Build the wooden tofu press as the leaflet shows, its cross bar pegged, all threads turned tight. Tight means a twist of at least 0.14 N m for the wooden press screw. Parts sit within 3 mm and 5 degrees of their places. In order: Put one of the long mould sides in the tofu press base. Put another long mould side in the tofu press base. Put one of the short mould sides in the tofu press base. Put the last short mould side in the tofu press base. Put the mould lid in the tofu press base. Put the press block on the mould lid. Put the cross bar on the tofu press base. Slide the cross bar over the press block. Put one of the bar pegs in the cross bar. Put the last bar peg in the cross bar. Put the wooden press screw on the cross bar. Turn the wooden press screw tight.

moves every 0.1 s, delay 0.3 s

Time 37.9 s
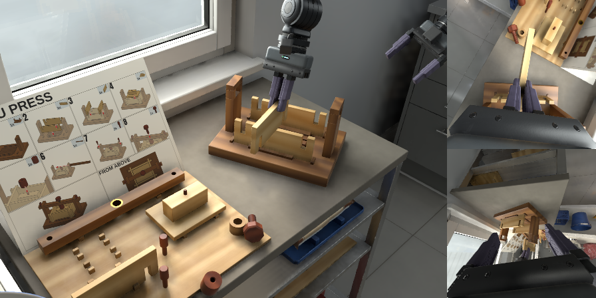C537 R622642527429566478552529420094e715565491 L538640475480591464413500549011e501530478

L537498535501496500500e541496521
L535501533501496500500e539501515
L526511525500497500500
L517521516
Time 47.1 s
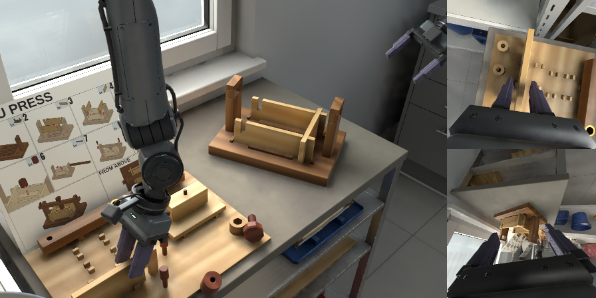C537 R622642527429566478552529420094e715565491 L460674386470591473434500575034e473535392

hold
L500500500500500500500
L500500500
hold
hold
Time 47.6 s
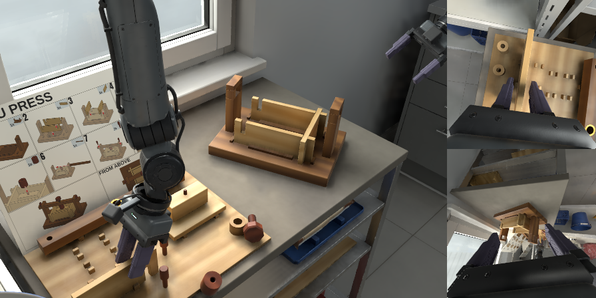C537 R622642527429566478552529420094e715565491 L460674386469591473434500575034e473535392

hold
hold
hold
hold
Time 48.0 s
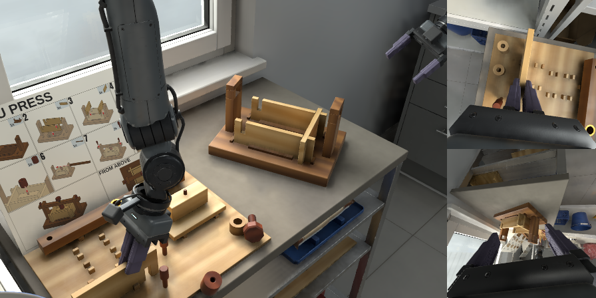C537 R622642527429566478552529420094e715565491 L460674386469591473434500575011e473535392

L499490500
L499477500
L499462499
L500452501
L501448503500502500500
L503450508500505500500
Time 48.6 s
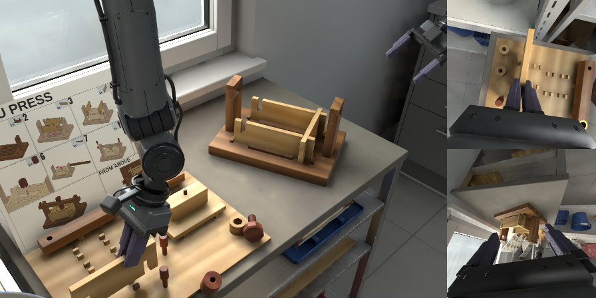C537 R622642527429566478552529420094e715565491 L460667386469591473434500575011e472531389

L507458516500510500500
L511468524500515500500
L513481528500518500500
L513491529500519500500
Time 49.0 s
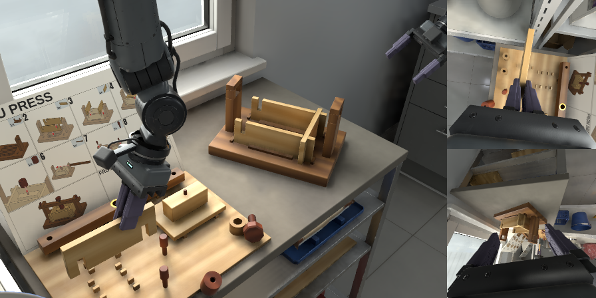C537 R622642527428566478552529420094e715565491 L462643390467591476441500581011e474510373

L513496529500519500500
L513497530500519500500
L513497530500519500500
L514497529500518500500
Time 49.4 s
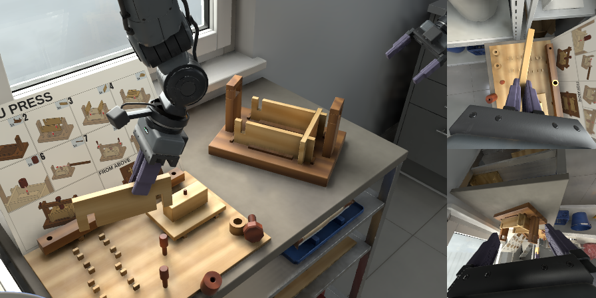C537 R622642527429566478552529420094e715565491 L467637401462591485462500593011e475508371

L514497528500518500500
L513497528500519500500
L514497529500519500500
L514496529500518500500
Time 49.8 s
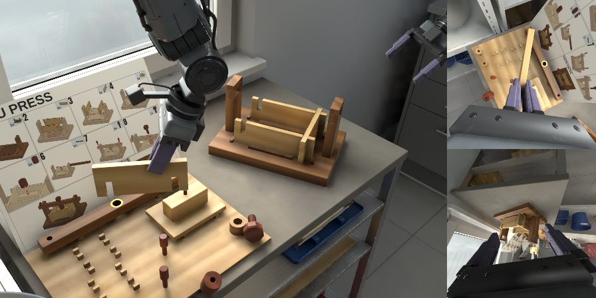C537 R622642527429566478552529420094e715565491 L473636414459591496491500600011e474510374

L514496529500518500500
L514497530501519500500
L514497529501518500500
L515496529500518500500
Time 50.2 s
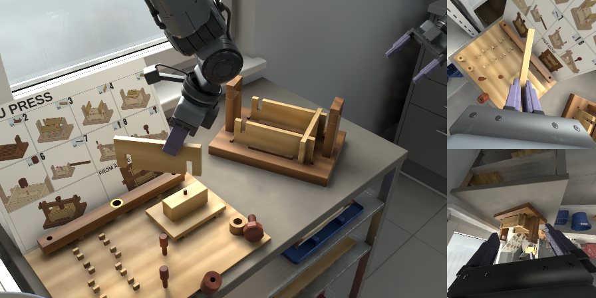C537 R622642527429566478552529420094e715565491 L480634429460591509523501597011e473513377

L515496529500519500500
L514497528500519500500
L515497529500518499500
L515496529500518499500e495504513
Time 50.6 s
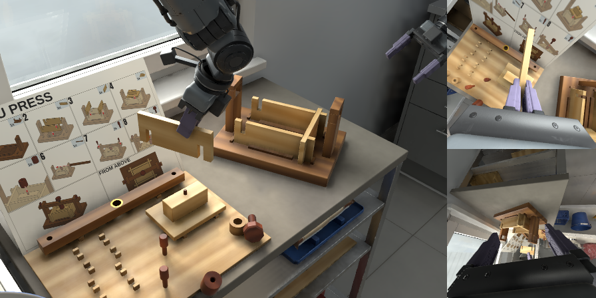C537 R622642527429566478552529420094e715565491 L485633440464591519547500588011e472515379

L515496528501519500500
L514496529501518500500
L516497528500518500500
L515496528500519500500
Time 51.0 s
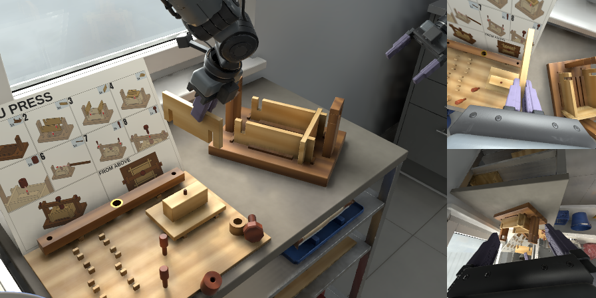C537 R622642527429566478552529420094e715565491 L493631455472591530573500568011e470519385

L516496528500519500500
L516496528500518500500
L515497528500518500500
L515497527500518500500
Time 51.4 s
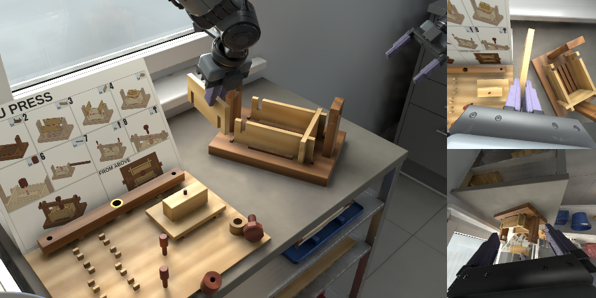C537 R622642527429566478552529420094e715565491 L499630466480591536588500548011e469521390

L516496527500518500500
L516496527500519500500
L515496528501519500500
L515497527500518500500e498502526
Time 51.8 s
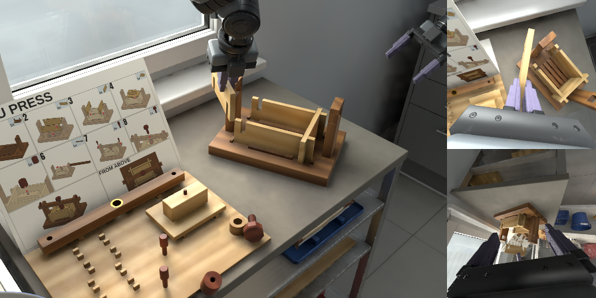C537 R622642527429566478552529420094e715565491 L506629478491591540598500521011e468524398

L516497527500518500500e499501528
L516496527500518500500
L516498526500518499500
L514504525500517499500
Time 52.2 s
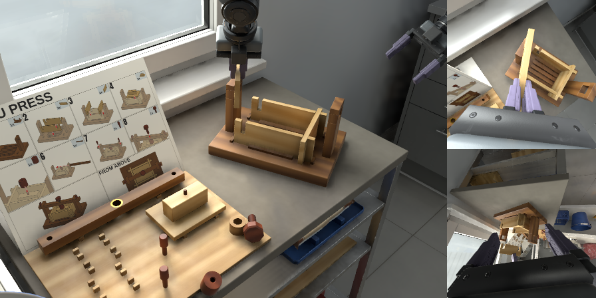C537 R622642527429566478552529420094e715565491 L513627490503591541600500492011e467526409

L511517520500514500500
L508530513500510500500
L505537506501505500500
L502536501
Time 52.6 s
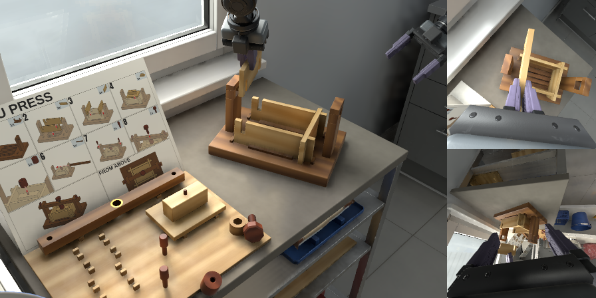C537 R622642527429566478552529420094e715565491 L519628502514591538594500466011e468528421

L500530499
L499523499
L499513499
hold
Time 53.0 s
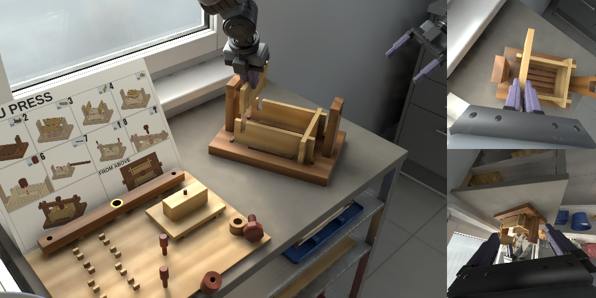C537 R622642527429566478552529420094e715565491 L521645504517591538592500460011e472537429

hold
hold
hold
hold
hold
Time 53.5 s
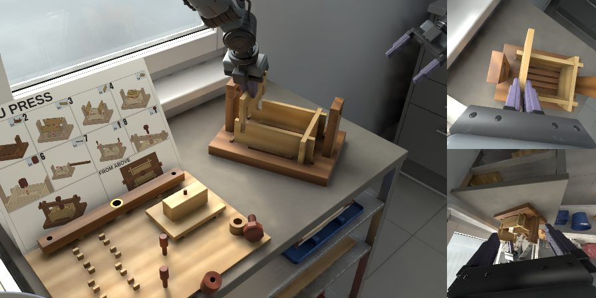C537 R622642527429566478552529420094e715565491 L521649504517591538592500460011e473539429

L500504501e501500506
L501509501500501501500
L501514501
L501518500
L500518500
L500516500
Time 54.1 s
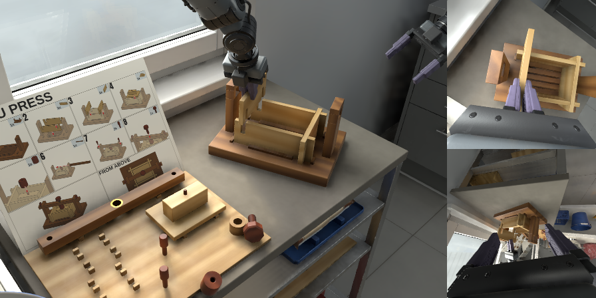C537 R622642527429566478552529420094e715565491 L521651504516591538591501459011e474539431

L500513500
L500509500
hold
L500501500
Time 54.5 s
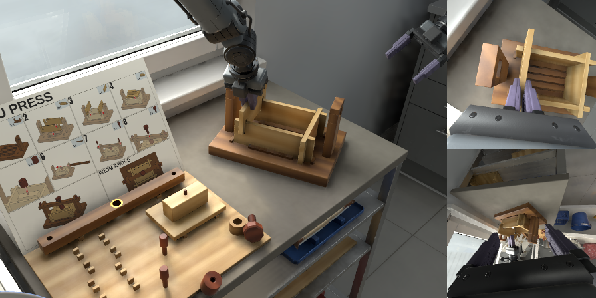C537 R622642527429566478552529420094e715565491 L521659504516591538591501459011e477544433

hold
hold
L499503500
L498508500
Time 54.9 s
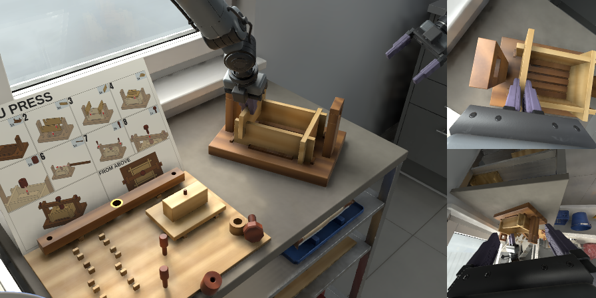C537 R622642527429566478552529420094e715565491 L521661504516591538591501459011e477545433

L499511500
L499512500
L500512500
L500509500
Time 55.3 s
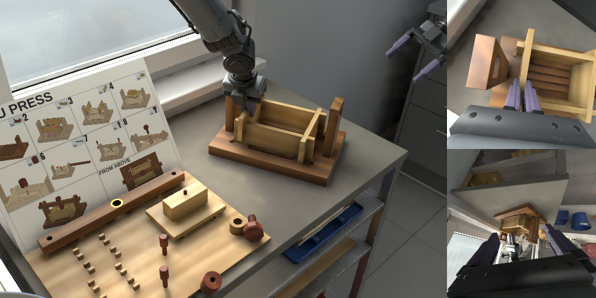C537 R622642527429566478552529420094e715565491 L521663504516591538591501459011e478546434

L500505500
hold
hold
L500500500499500500523
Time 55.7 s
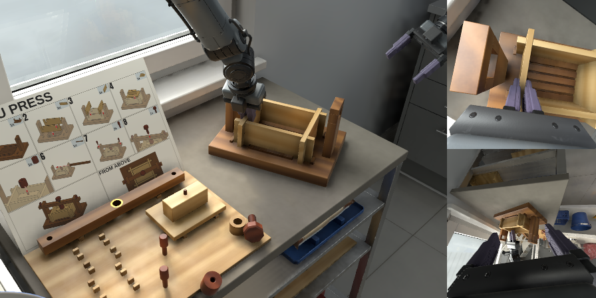C537 R622642527429566478552529420094e715565491 L521668504516591538591501459011e480549435

hold
L500501500500500500500
hold
L500500500
hold
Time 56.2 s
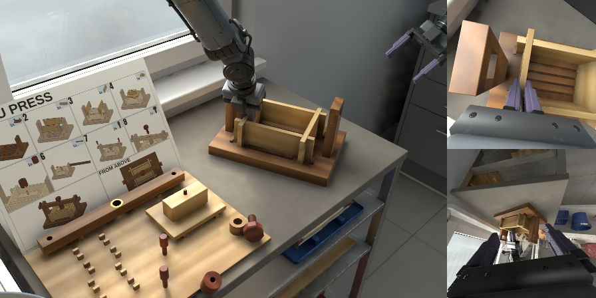C537 R622642527429566478552529420094e715565491 L521668505516591537591500459015e480549435

hold
hold
L500490500500500500514
L500477500
L499463500
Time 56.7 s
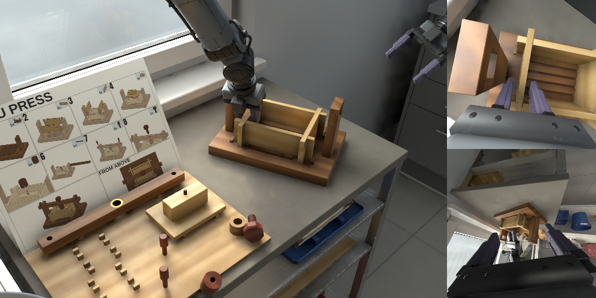C537 R622642527429566478552529420094e715565491 L521668505516591537591501459034e480549435

L499453500
L498449497499501500500
L495452491498502501500
L487467477496504502500
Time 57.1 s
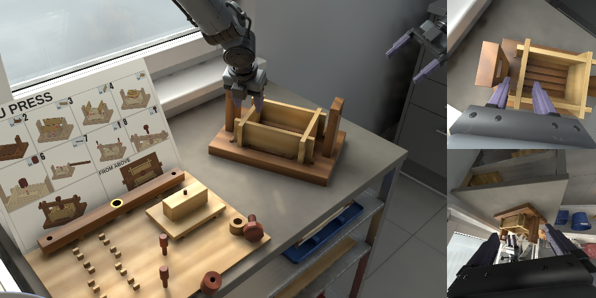C537 R622642527429566478552529420094e715565491 L521656504516591538591501459048e476544432

L480484462494506503500
L476501454493508504500e492483474
L475512454493509505500e495489477
L475516454494508505500e497492478
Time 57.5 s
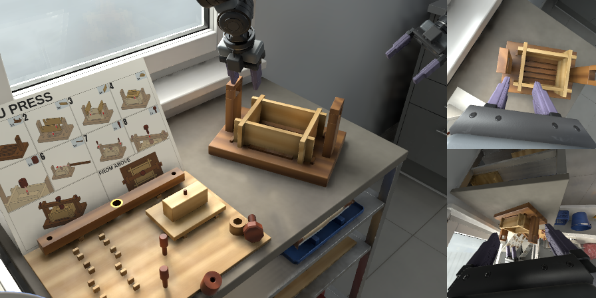C537 R622642527428566478552530420094e715565491 L517638497515593533589501455048e470532424

L475517453493508505500e498494478
L474516454493508505500e499495479
L475516454493508505500
L475516453493508505500
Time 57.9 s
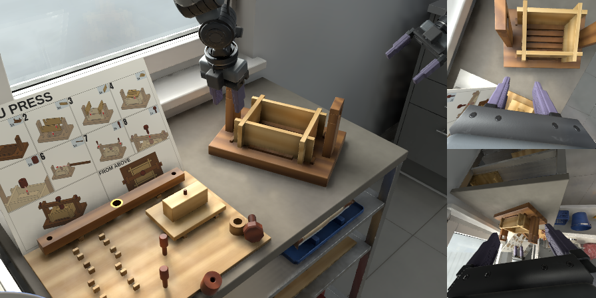C537 R622642527429566478552529420094e715565491 L506643476512597522583503444048e467526413

L475516453493508504500
L475515455493508504500
L476517456494507505500
L480523465495506504500
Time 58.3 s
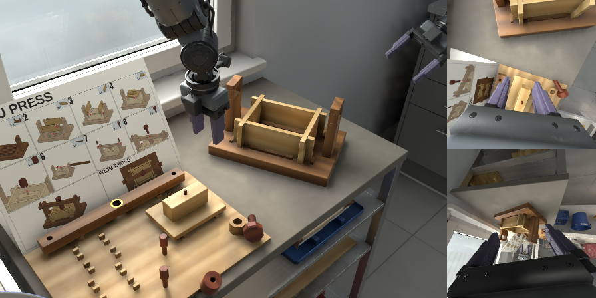C537 R622642527429566478552529420094e715565491 L494650455507599510575502434048e467525404

L485528474496504503500
L492526487498502502500
L497521494
L500512499
